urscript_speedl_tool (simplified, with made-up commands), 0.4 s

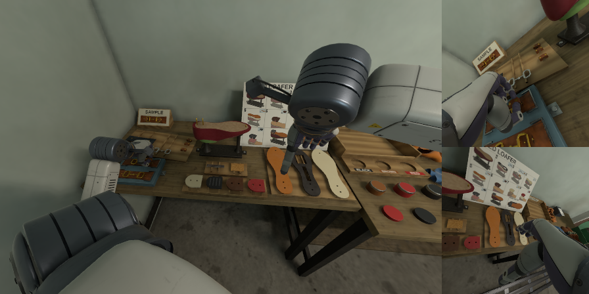R 176 270 278, 0 100 0, 61 0 79, 96, tips 15 -12 123, 21 106 124, 4 106 125, -13 107 122, -28 104 102. L -300 493 472, 1 99 13, -6 13 -99, 2, tips 18 -34 106, 18 -57 108, 6 -46 62, -10 -43 56, -22 -42 51. Base. Head 38 42. Camera 532, 0 66 75, 100 0 0

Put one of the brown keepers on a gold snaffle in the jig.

right: speedl(in_tool([0.000, 0.000, 0.000, 0.00, 0.00, 0.00]), a=5)
right: rq_move(0)
right: set_thumb([0.000, 0.000, 0.000])
right: set_index([0.000, 0.000, 0.000])
right: set_middle([0.000, 0.000, 0.000])
right: set_ring([0.000, 0.000, 0.000])
right: set_little([0.000, 0.000, 0.000])
left: speedl(in_tool([0.001, 0.005, 0.024, 0.00, -0.03, -0.02]), a=5)
left: rq_move(255)
left: set_thumb([0.000, 0.000, 0.000])
left: set_index([0.000, 0.000, 0.000])
left: set_middle([0.000, 0.000, 0.000])
left: set_ring([0.000, 0.000, 0.000])
left: set_little([0.000, 0.000, 0.000])
set_base([0.000, 0.000, 0.000])
set_head([0.00, 0.00])
